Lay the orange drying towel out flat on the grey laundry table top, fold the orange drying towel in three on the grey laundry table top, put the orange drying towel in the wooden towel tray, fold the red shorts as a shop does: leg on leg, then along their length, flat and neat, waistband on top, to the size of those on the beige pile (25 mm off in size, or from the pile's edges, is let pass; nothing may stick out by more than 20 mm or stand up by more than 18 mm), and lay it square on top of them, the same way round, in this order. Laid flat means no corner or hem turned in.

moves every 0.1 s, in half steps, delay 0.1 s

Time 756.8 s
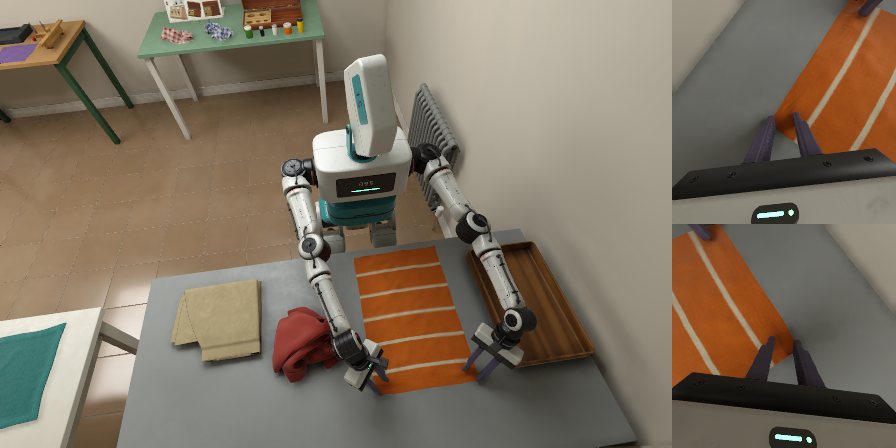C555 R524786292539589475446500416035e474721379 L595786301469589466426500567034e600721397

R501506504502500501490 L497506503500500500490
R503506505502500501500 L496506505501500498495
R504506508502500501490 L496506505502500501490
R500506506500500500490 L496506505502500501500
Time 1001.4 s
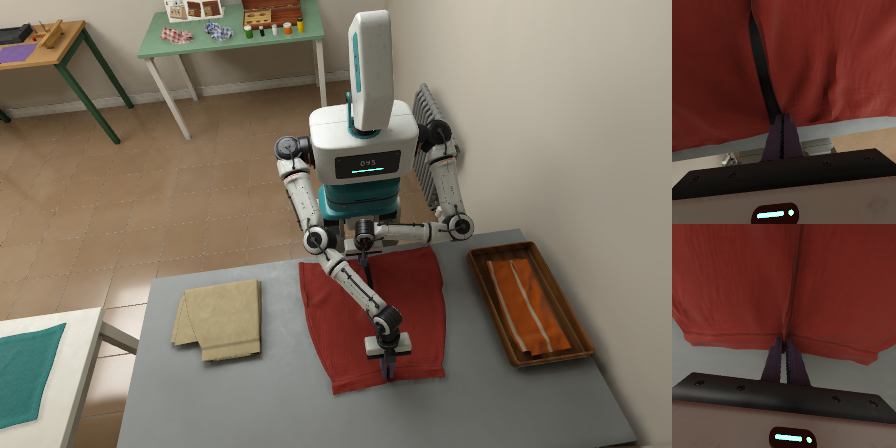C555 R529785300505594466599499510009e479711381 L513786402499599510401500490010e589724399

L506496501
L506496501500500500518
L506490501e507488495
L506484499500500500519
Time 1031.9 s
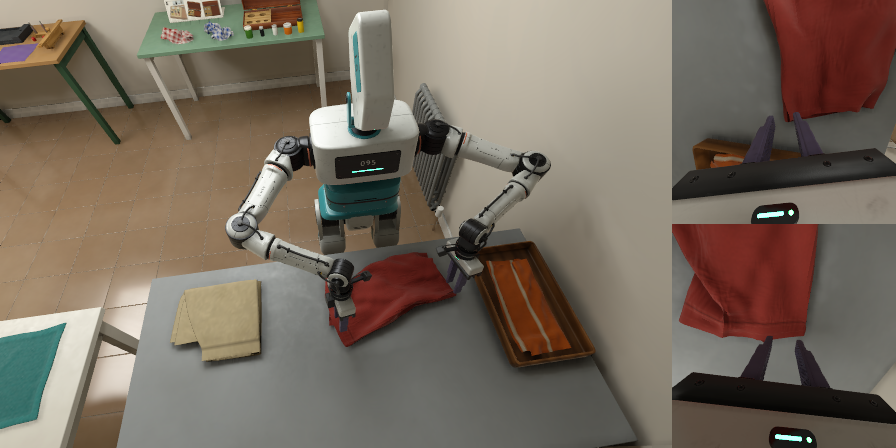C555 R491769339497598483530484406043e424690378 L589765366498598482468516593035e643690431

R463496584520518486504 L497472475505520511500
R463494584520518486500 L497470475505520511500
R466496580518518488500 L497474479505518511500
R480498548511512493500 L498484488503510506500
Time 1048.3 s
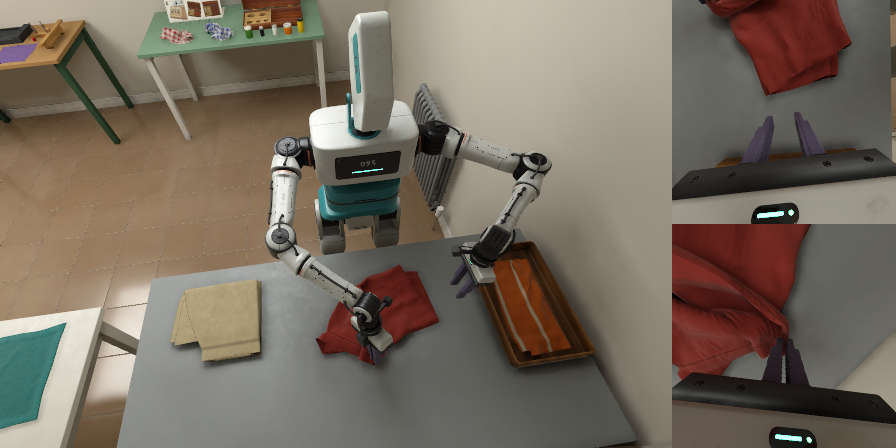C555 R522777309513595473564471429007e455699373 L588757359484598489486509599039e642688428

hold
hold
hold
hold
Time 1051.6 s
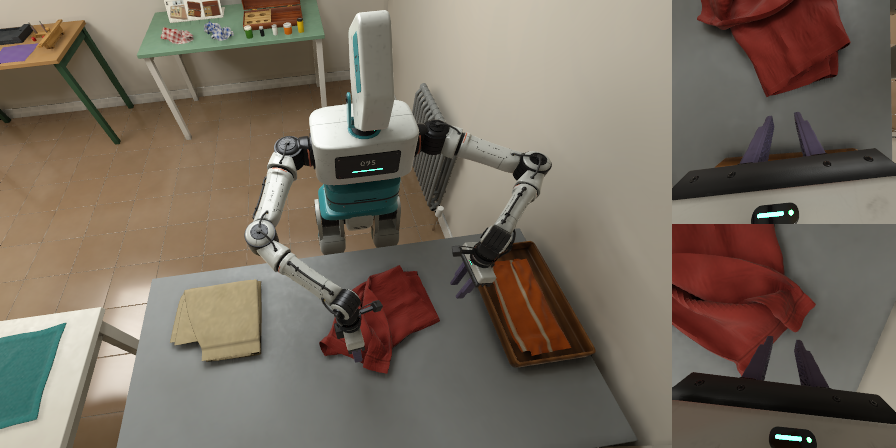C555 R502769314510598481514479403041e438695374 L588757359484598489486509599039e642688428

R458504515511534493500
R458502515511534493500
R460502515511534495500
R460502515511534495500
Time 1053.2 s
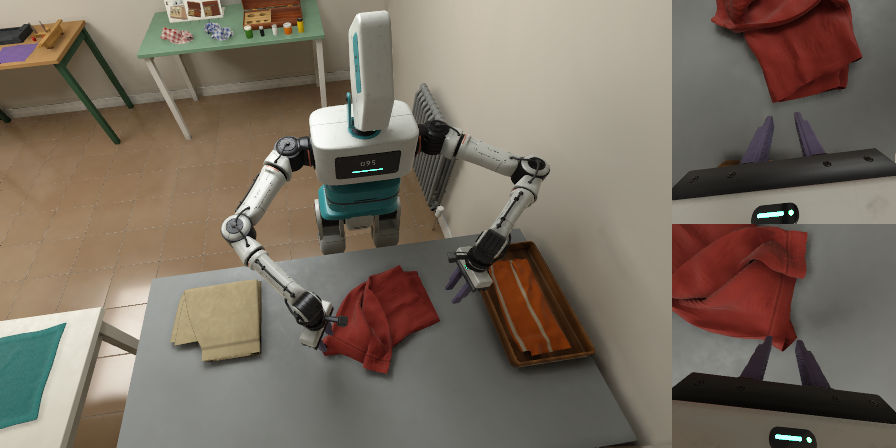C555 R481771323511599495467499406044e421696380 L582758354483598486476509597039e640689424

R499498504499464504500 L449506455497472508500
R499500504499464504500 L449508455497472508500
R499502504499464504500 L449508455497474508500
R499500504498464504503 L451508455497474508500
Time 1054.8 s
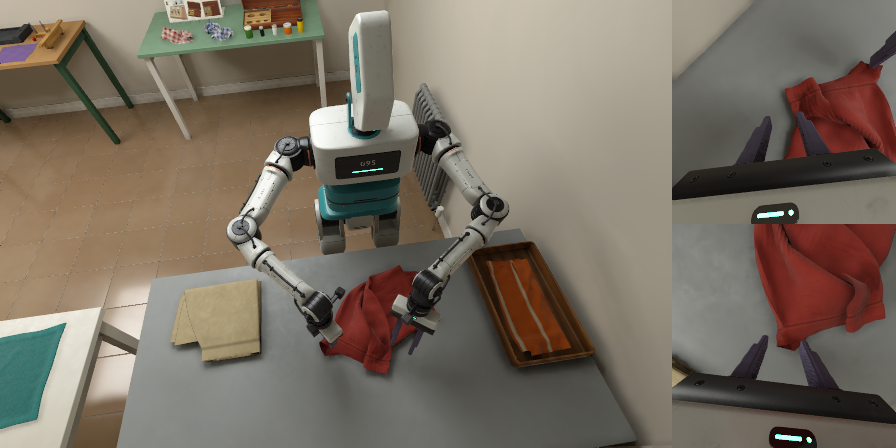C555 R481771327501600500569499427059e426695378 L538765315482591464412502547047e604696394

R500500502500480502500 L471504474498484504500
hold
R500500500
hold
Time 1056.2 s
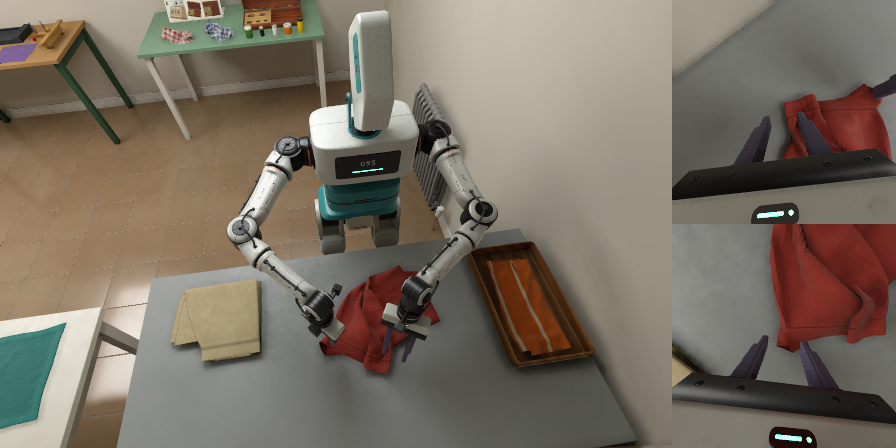C555 R480771327500600500577500436059e426695378 L533766310484591461408500538050e596697391

hold
L500502500500500502497
R500504500 L501508496498506512500
R500506500 L501514490499510522500
R502506500 L504518486500512528500
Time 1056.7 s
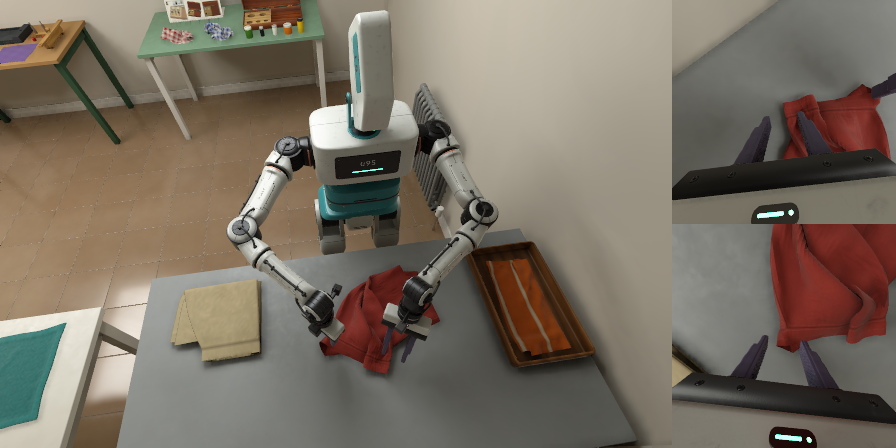C555 R481771327500600500577500436059e426695378 L533767310480590461408497540050e597699392

R502506500 L502518488498512528491
R500506500 L501518490498512528500
R500506500 L504518488498512528497
R500506500e498496502 L504518488498512528500
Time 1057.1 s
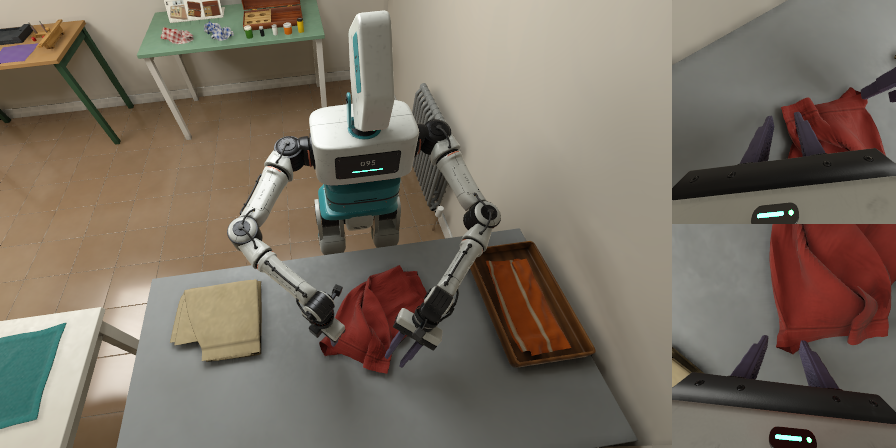C555 R481773327500600500577500436059e426696378 L534771307456582464416476549036e602709396

R500508502500500500497e500498500 L502518488498512528496
R500506502e498500502 L502518488498512528500
R500508500e500500500 L501520490499510526500
R500518500 L497530496498506516500
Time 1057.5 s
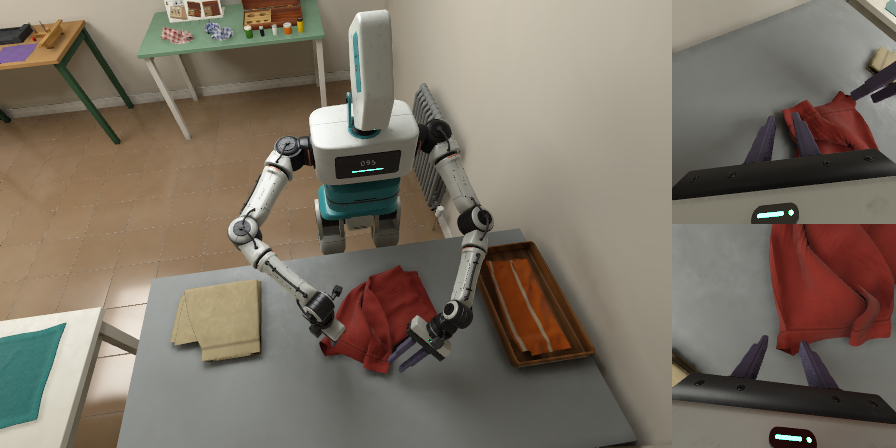C555 R481774327500600500577500437059e426695377 L535775305436570468428459556032e597716397

R500528500 L490538501
R500528500 L485526504
R500522500 L481508506
R500518500 L481500506
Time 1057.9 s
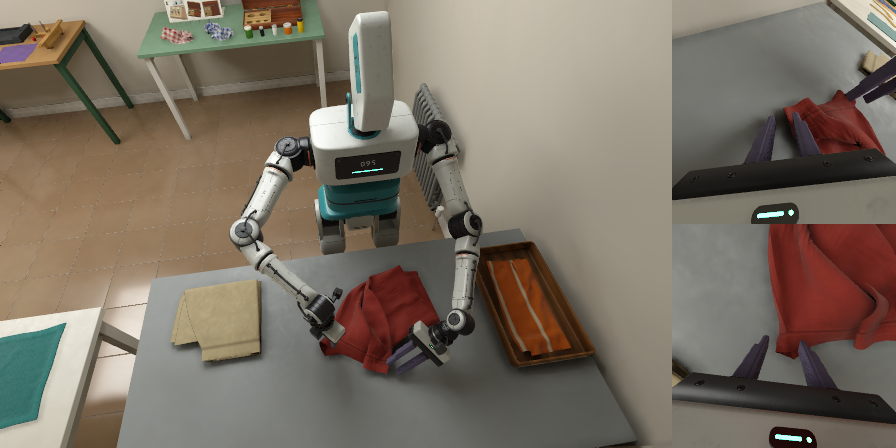C555 R481779327500600500577500436056e427698377 L532781305432567469431456558032e594719397

R500518500 L481500508
R500520500 L481500508e502498500
R500518500 L481500506e500494500
R500510500 L488498502
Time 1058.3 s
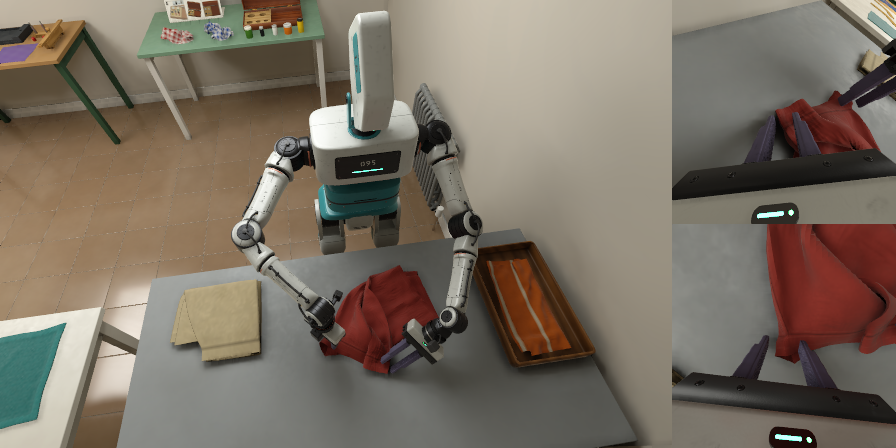C555 R481784327500600500577500436056e428699378 L528781306433567469431457558032e594719398

hold
R500500500
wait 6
R500502500500500500495 L500500500500500500494
R500504500500500500490 L498502498500500500488
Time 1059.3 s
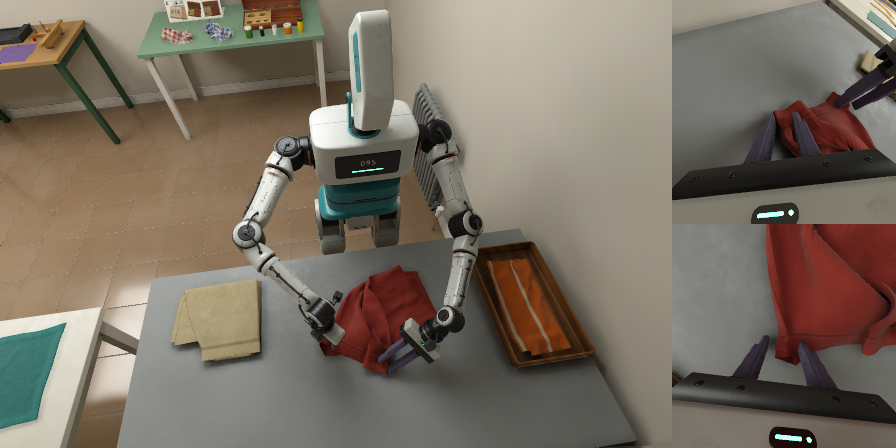C555 R481784327500600500577500436056e428700378 L527781307433567469431457558032e594719398

R500506500
L496502498
R500502500
R500502500
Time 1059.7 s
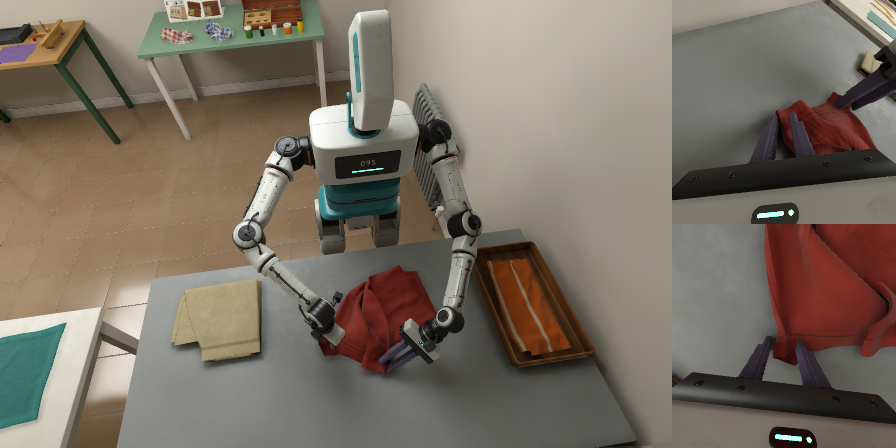C555 R481785327500600500577500437046e428700378 L526781306433567469431457558020e593719397

hold
R500500500500500500490 L500500500500500500496
hold
hold
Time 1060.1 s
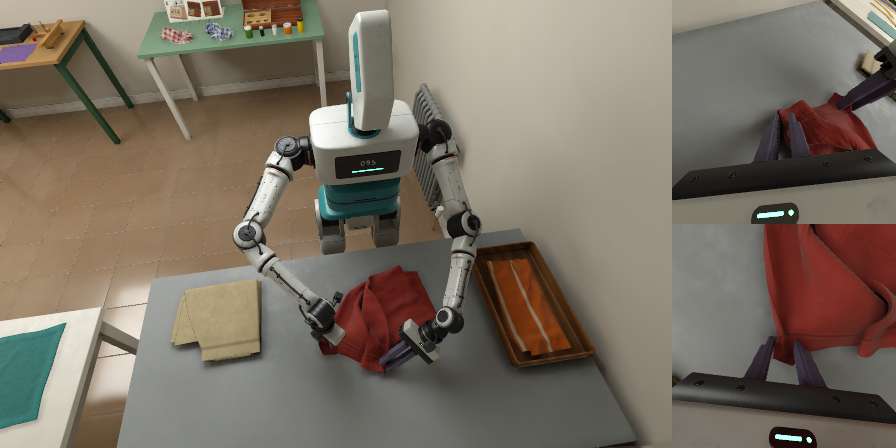C555 R481785327500600500577500437036e428700378 L526781306433567469431457558016e593719397

hold
R500502502500500500490 L500500500500500500495
hold
hold
R500500500
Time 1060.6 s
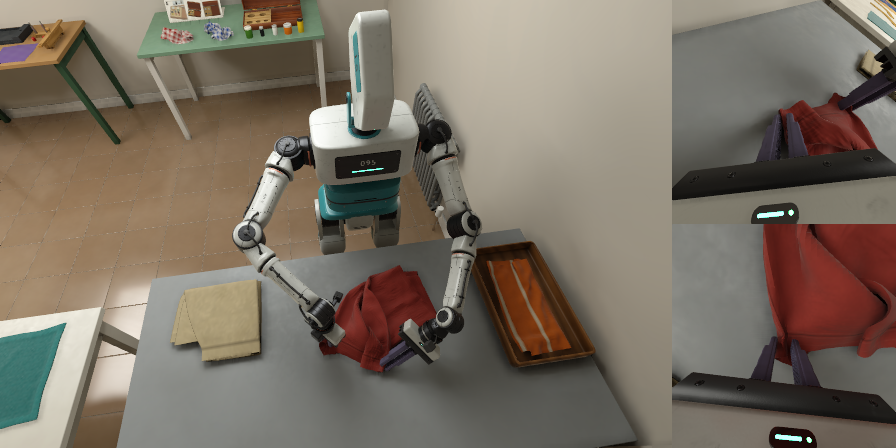C555 R481785327500600500577500436026e428700378 L526781306433567469431457558011e593719397

R500500500500500500490 L500500500500500500497
R500500500500500500490
L500500500500500500503
hold
R500500500500500500492 L500500500500500500497
hold
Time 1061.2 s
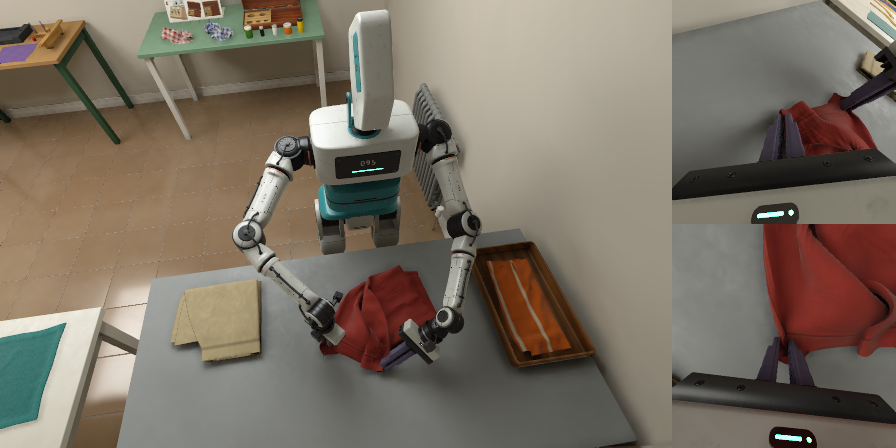C555 R481785327500600500577500436016e428700378 L526781306433567469431457558006e593719397

L500500500500500500497
hold
hold
hold
hold
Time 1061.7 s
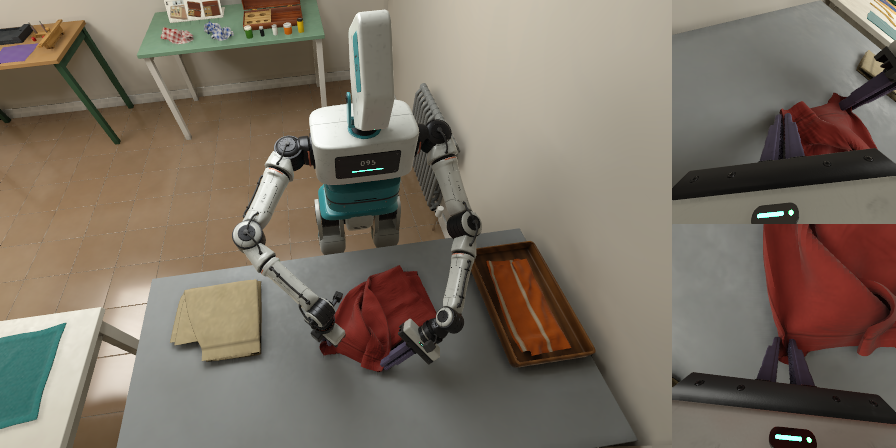C555 R481785327500600500577500436016e428700378 L526781306432567469431457558005e593719397

L502500500500500500509
R500500500500500500503
L500500500
R500500500500500500495 L500500500500500500490
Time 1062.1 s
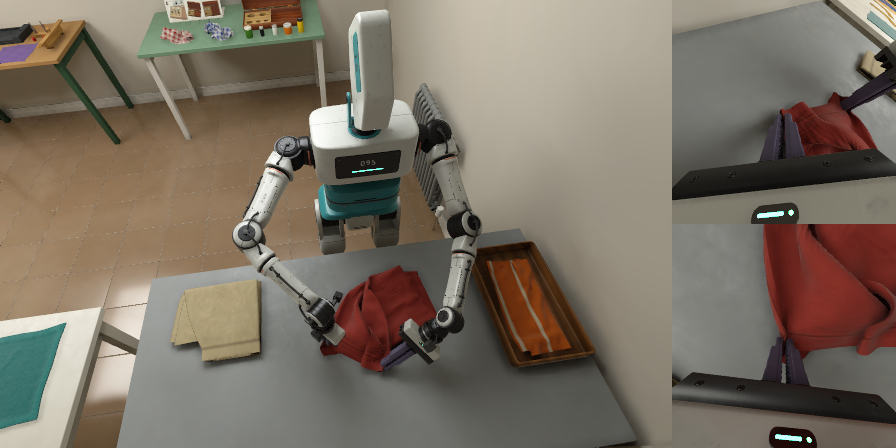C555 R481785327500600500577500436007e428700378 L526781306432567469431457558005e593719397

R500502500500500500495
R500502500500500500495
R500500500500500500495
hold
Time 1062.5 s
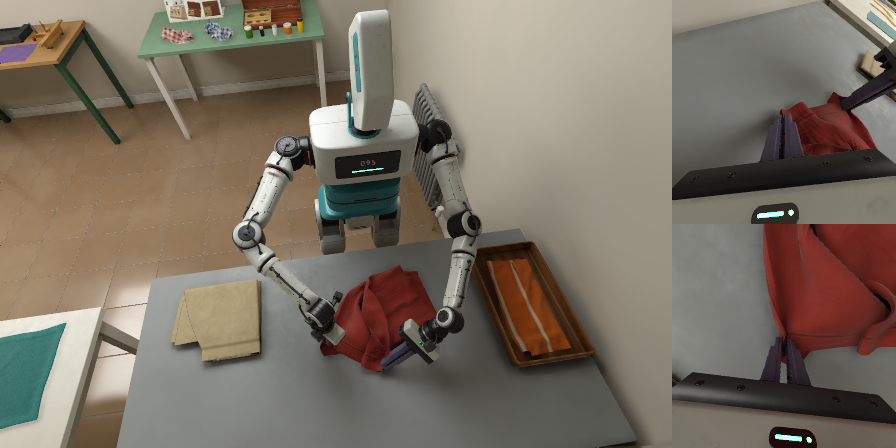C555 R481785327500600500577500436010e428700378 L526781306432567469431457558004e593719397

hold
hold
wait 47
R500470502 L505474507
R501440504 L512446514
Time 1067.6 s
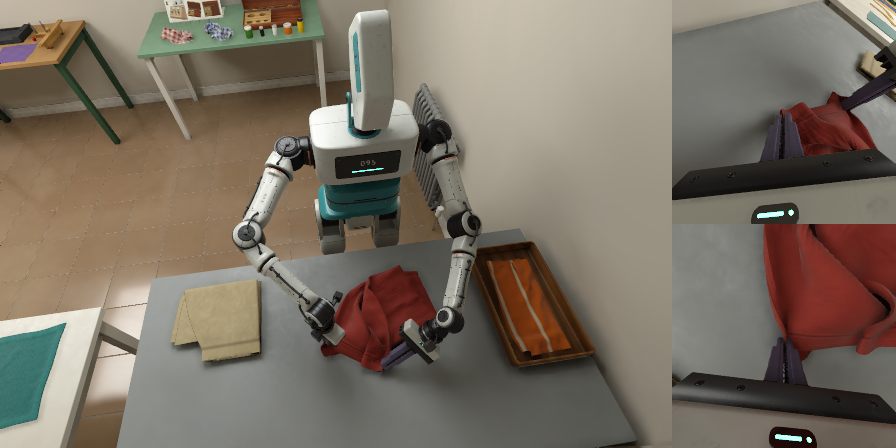C555 R481785328500600500577500437004e428700378 L526781307432567469431456558004e593719397

R501426504 L518432516
R501430506498498500500 L518438518
R501438506490490499500 L524444521498494502500
R501448506482482496500 L531452526494488501500
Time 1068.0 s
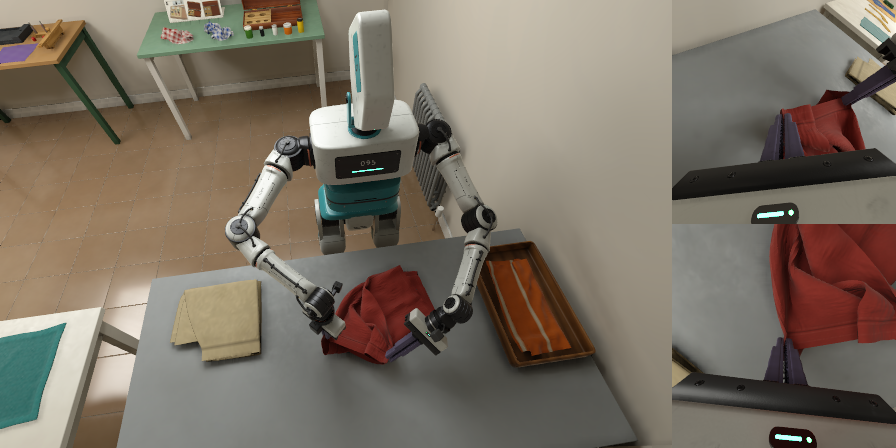C555 R482768329501600496579497439004e423693379 L530765311433566467430457556004e607714401

R503450506477476493490 L535454529492484501500e576480538
R499452504476476495500e453476522 L537456527492484501500e570476539
R497454506476476495500 L539456527492484501500e563476540
R497454506476476495500 L541456525490484501500
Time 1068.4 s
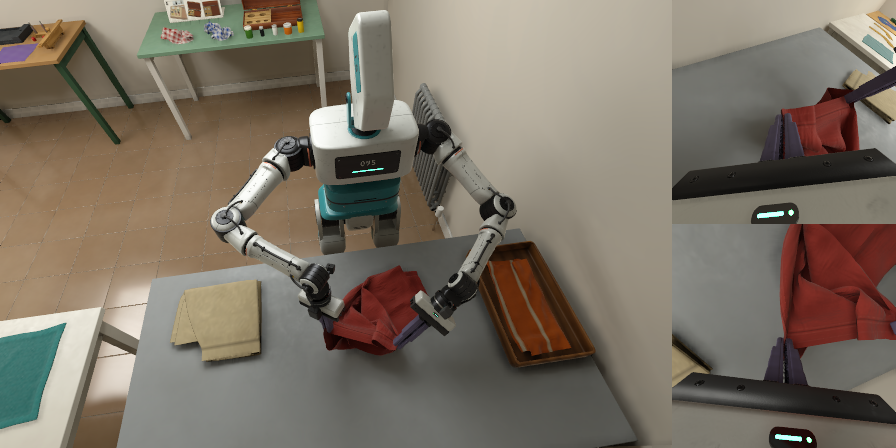C555 R484757330510597479588481457003e413688384 L536755318436563456425458551004e622710409

R493454505476478497500 L545456526490482499500
R498450504476476495500 L541454527492482499500
R505450505475474493500 L533454528492484501500
R505450505475476493500 L531454528492486503500
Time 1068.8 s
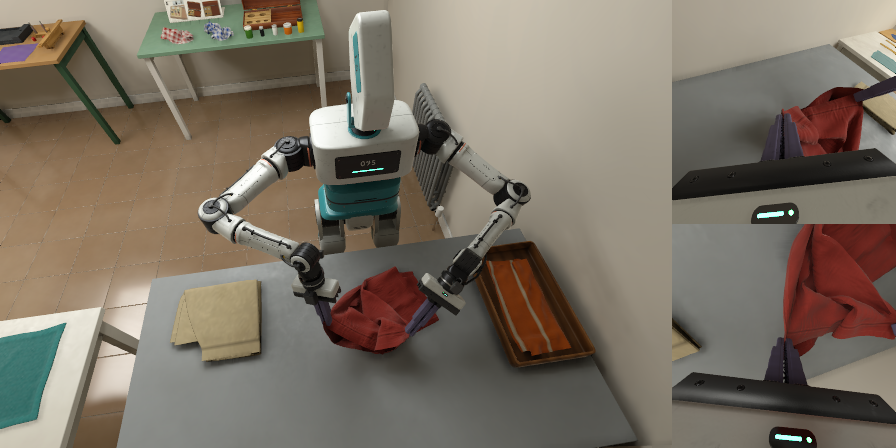C555 R483746331519591464593472478003e404686390 L545745324443559443418462543003e633706419

R503450506477476493500 L531454528492486503500
R503450504477476493500 L531454528492484501500
R503452504475476493500 L531456528494484501500
R505450507477476493500 L531454528494486503500
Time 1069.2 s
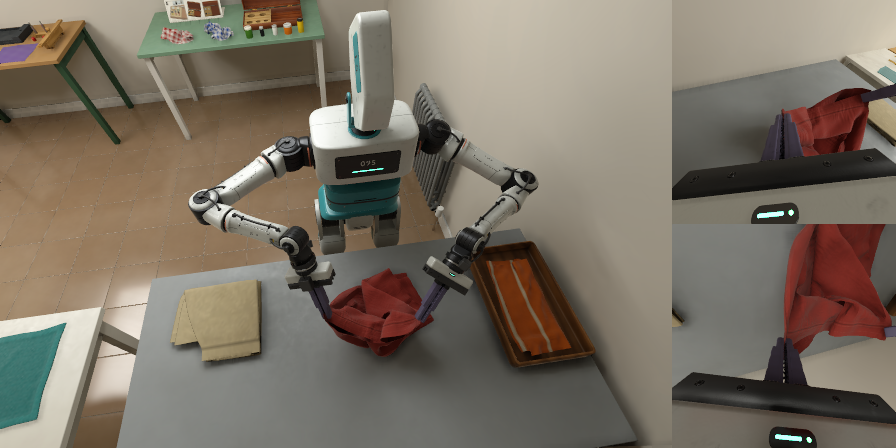C555 R484736332531582452594465501003e396685398 L552735330449554433414463536003e639703428

R505444509479476493500 L524448531492492501500
R504436513481478492500 L518436533490496499500
R504432515481480492500 L514432532490498499500
R504432515481482493500 L514432534492500499500
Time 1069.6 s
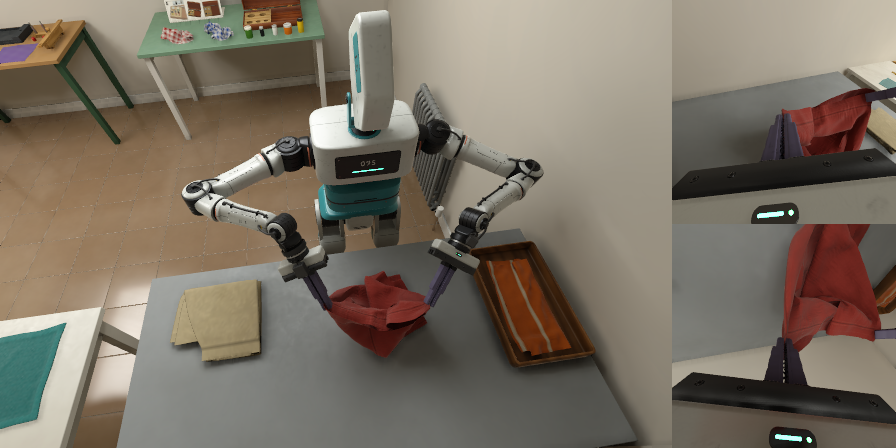C555 R485722335544572446590462522003e390684406 L556722337452550428413465534003e644699435

R506432515483480494500e480486530 L514432534492502499500e520466535
R506430515483480492500e482488532 L514432534492502499500
R504432515483480492500e482490534 L512432534490500499500
R504434515481480492500e486494530 L512432534490500499500
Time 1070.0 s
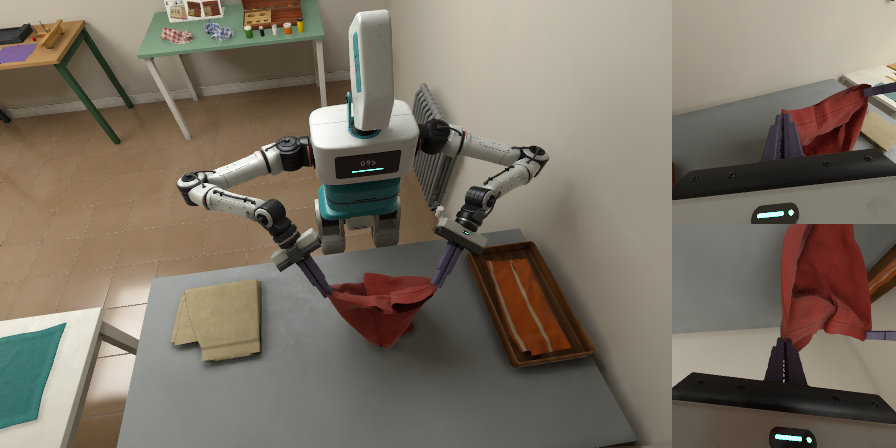C555 R486709338554563445584461538003e386682411 L559709344452546425413468536003e647693441

R504432513481480492500 L514432532492500499500
R504436513483482494500 L514436530492500499500
R503460508490490497500 L508462519
R502486502496496498500 L501488506498500500500
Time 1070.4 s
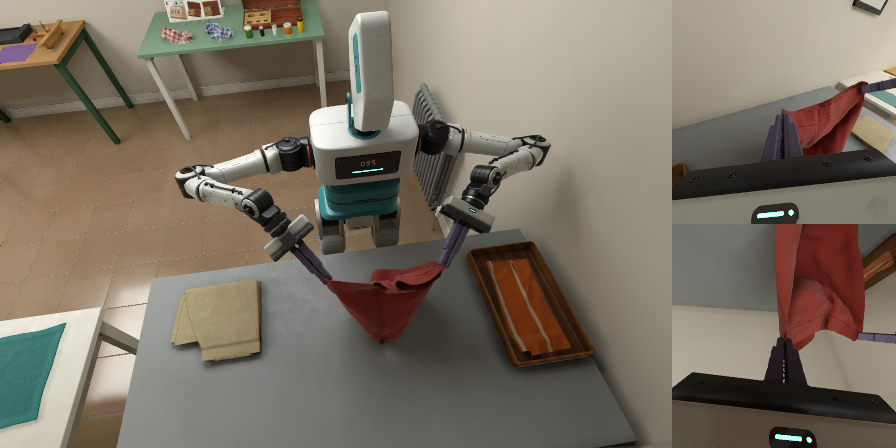C555 R487695341565553445576463554003e383681417 L562695351453541422412471538003e649688449

hold
hold
hold
hold
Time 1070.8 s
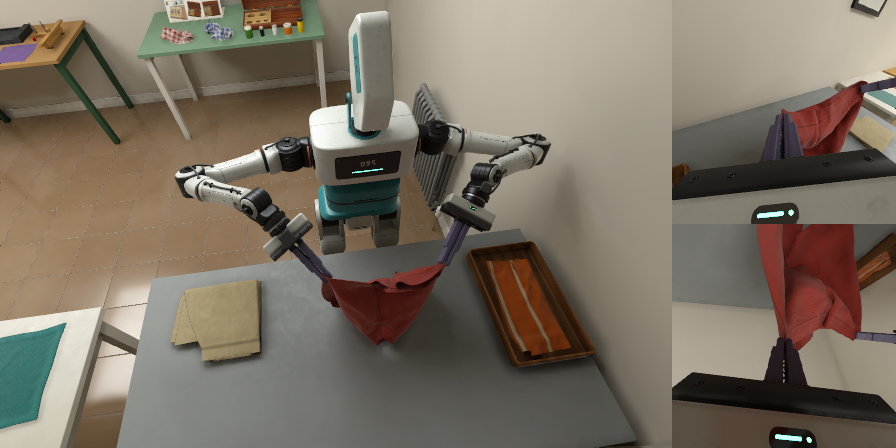C555 R487695341565552445575463555003e383681417 L562694351453541422412471538003e649688449

hold
hold
hold
hold
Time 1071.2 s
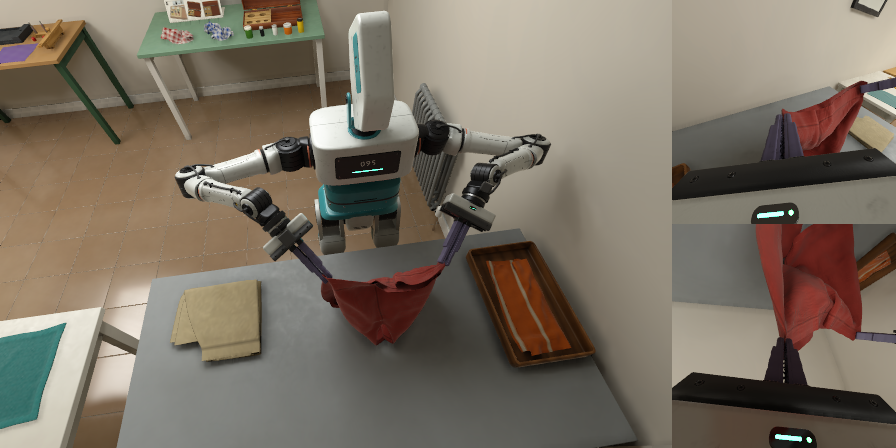C555 R487695341565552445575463555003e383681417 L562695351453541422412471538003e649688449

hold
hold
hold
hold
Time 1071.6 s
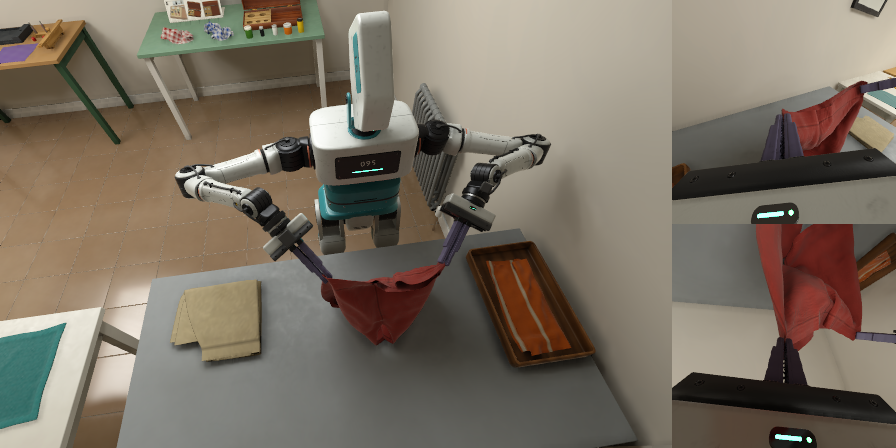C555 R487695341565552445575463555003e383681417 L562695351452541422412471538003e649688449

hold
hold
hold
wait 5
R494468503498498498500 L506468503498502502500
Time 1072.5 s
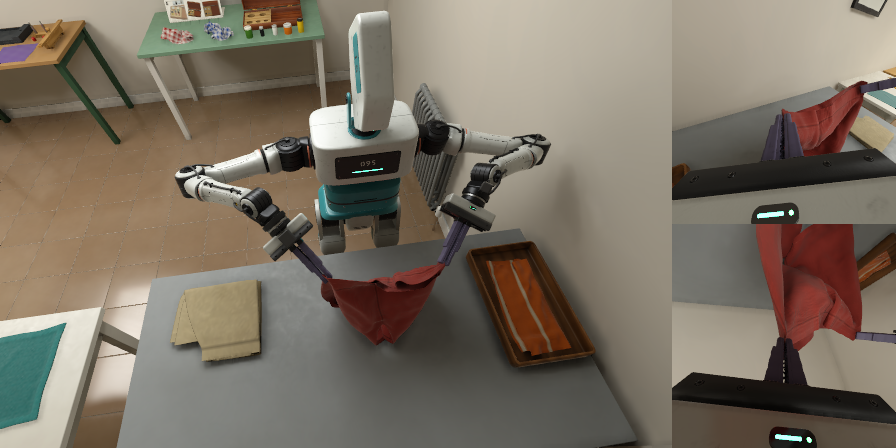C555 R487695341565552445575463555003e383681417 L562695351452541422412471538003e649688449

R489436505496496498500 L511436505498504502500
R487422504494496497500 L513422510498506502500
R487426504495496495500 L511424509496506501500
R487426504493494495500 L511426505496504501500
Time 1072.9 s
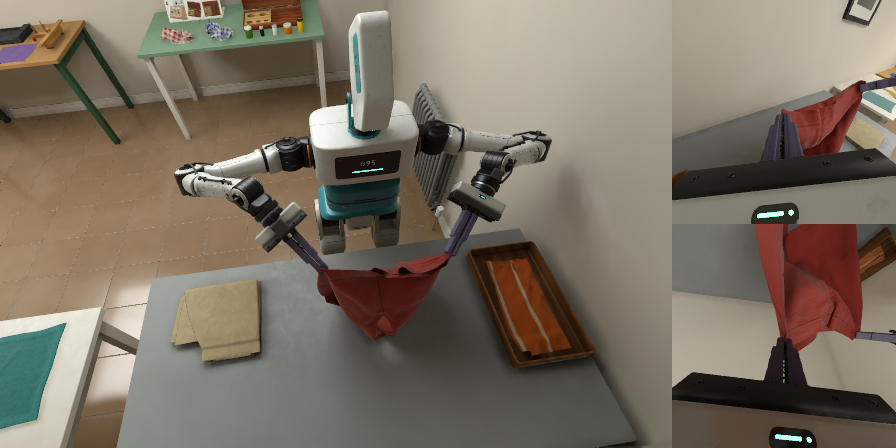C555 R485680342568549446573463558003e383679417 L564680352449539423414471542003e650685449

R487426504493494495500 L509426505498504504500e497482492
R487426504495496495500 L509426507498504504500e497482490
R490430503495496495500 L511430507496504501500e497484490
R494456501 L507456505
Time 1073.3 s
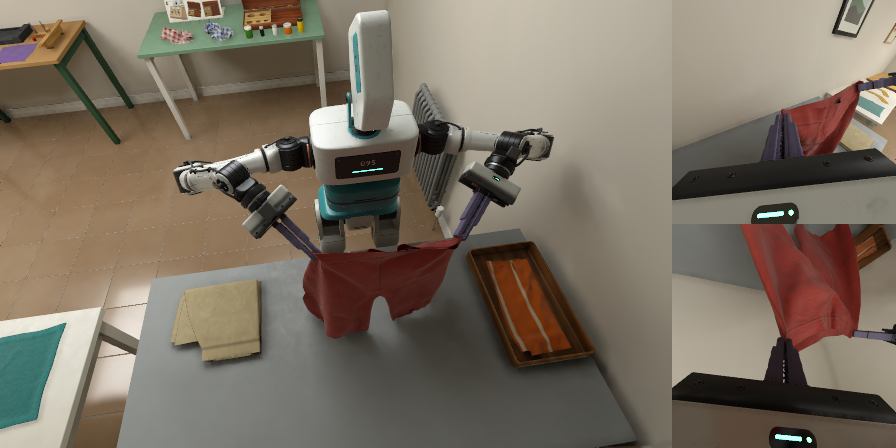C555 R482664342572544446569464562003e384676416 L566664354446536424416470546003e649682446

hold
R498498500 L502500498500500500500
L502500500
hold
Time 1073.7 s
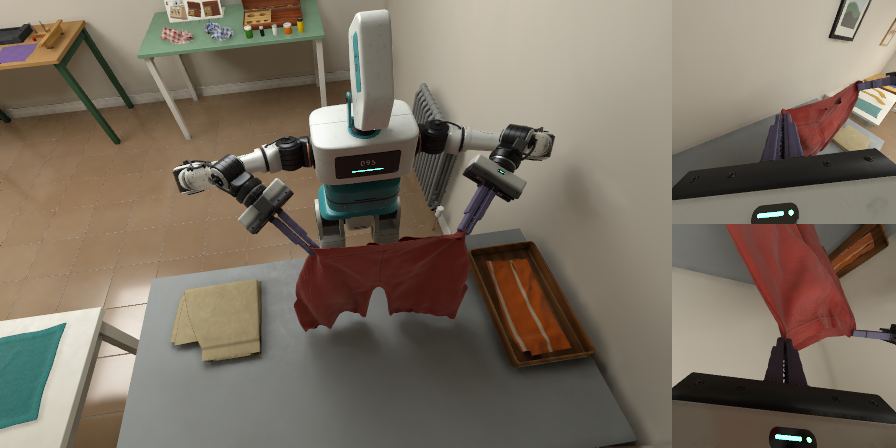C555 R482662343572544446569464563003e384676416 L567662354445536424417470546003e649681446

B499500500
B494500500
B485500500
B473500500
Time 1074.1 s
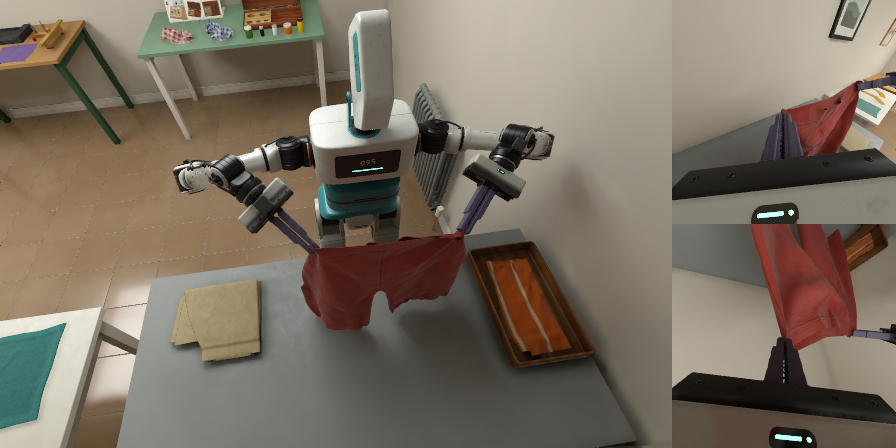C555 R482662344572544446569463563003e384676417 L566662355445536424416470546003e649681447

B461500500
B452500500
B445500500
B439500500
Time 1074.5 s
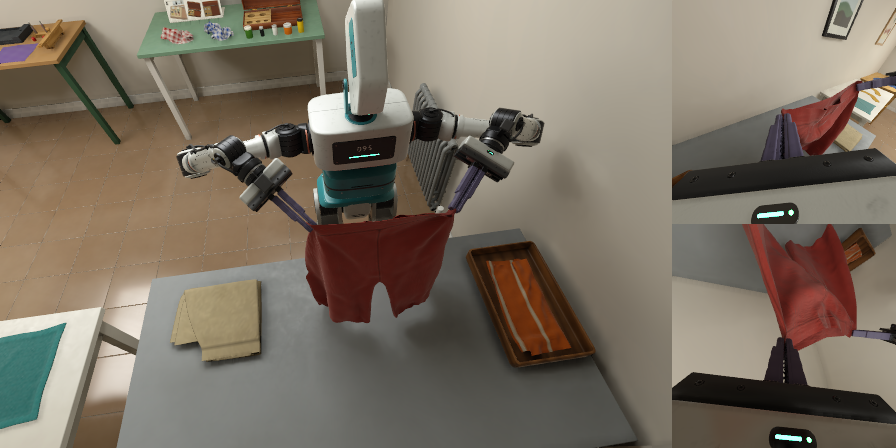C555 R479662365572544446569464563003e381676439 L564662376445536424416470546003e646681469

B436500499
B435500499
B437500500
B441500500
